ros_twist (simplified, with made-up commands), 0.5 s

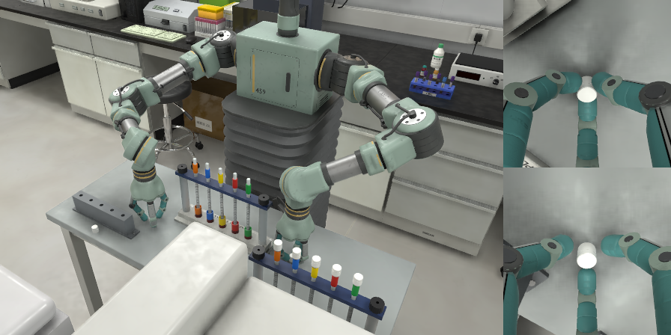R 537 -152 17, 0 0 -100, -34 94 0, 29, tips 0 -22 147, 19 11 146, -19 11 146. L 459 262 17, 0 0 -100, -100 0 0, 11, tips 0 13 146, 12 -7 146, -12 -7 146. Base. Camera 1181 557 831, -71 -42 -57, -51 86 1

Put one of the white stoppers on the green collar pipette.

right_twist: {linear: {x: 0.000, y: 0.000, z: 0.000}, angular: {x: 0.00, y: 0.00, z: 0.00}}
right_gripper: {position: 0.029}
right_thumb: {thumb_x: 0.000, thumb_y: 0.000, thumb_z: 0.000}
right_index: {index_x: 0.000, index_y: 0.000, index_z: 0.000}
right_middle: {middle_x: 0.000, middle_y: 0.000, middle_z: 0.000}
left_twist: {linear: {x: 0.001, y: -0.001, z: 0.069}, angular: {x: 0.00, y: 0.00, z: 0.00}}
left_gripper: {position: 0.000}
left_thumb: {thumb_x: 0.000, thumb_y: 0.000, thumb_z: 0.000}
left_index: {index_x: 0.000, index_y: 0.000, index_z: 0.000}
left_middle: {middle_x: 0.000, middle_y: 0.000, middle_z: 0.000}
cmd_vel: {linear: {x: 0.000, y: 0.000}, angular: {z: 0.000}}
